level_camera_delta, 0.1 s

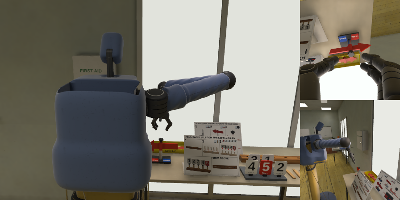R 97 704 1851, 1 93 38, -96 -9 25, 60, tips 0 -42 176, 15 41 178, -15 41 178. Base. Camera 1040, 0 25 97, 100 -1 0

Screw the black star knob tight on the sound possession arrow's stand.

done
